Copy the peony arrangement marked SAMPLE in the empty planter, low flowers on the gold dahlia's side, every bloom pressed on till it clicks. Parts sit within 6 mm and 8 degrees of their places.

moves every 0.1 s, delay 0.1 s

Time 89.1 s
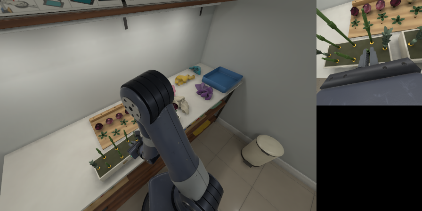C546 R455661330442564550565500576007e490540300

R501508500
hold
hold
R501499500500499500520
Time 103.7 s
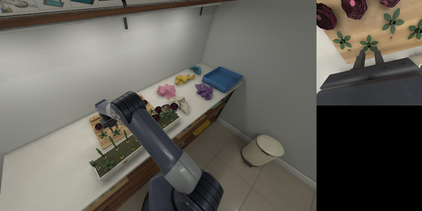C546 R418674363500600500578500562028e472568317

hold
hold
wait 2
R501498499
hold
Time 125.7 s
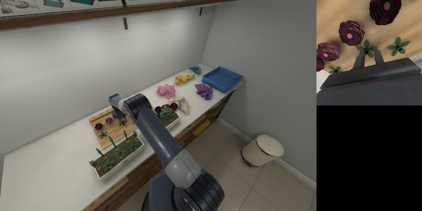C546 R427682386499600500593500536028e476582331

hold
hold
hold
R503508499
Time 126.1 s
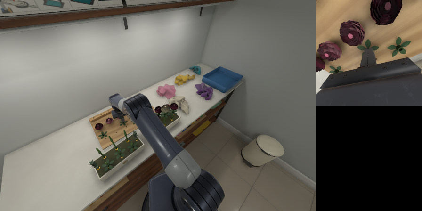C546 R427682386499600500593501536000e476582330

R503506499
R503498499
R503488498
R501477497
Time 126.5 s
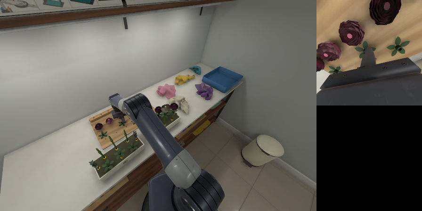C546 R428682386500600500593500536000e477581330

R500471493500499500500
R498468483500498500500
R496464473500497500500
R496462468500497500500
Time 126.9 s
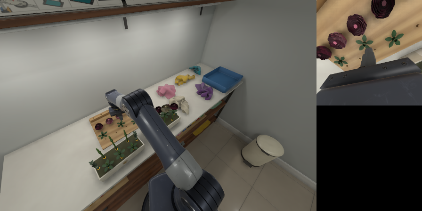C546 R427669380500600500592500538000e478573326

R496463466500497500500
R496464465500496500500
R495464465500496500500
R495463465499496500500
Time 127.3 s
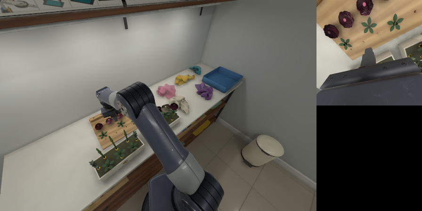C546 R425655368500600501591500543000e480557315

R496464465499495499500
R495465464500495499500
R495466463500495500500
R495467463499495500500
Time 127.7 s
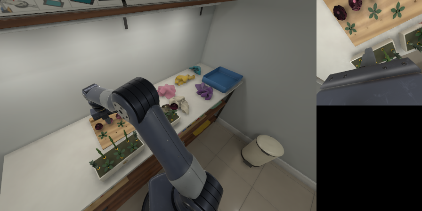C546 R422637351500600501587500550000e483546304

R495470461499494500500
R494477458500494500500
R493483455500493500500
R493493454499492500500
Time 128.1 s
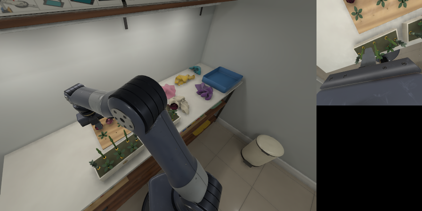C546 R419626333500600501582500557000e488538293

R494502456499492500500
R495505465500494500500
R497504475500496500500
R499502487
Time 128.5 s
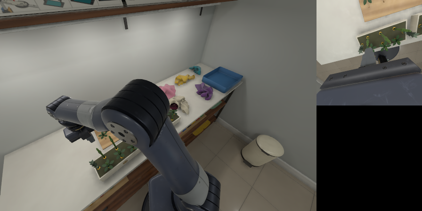C546 R416626316500600500576499566000e488535285

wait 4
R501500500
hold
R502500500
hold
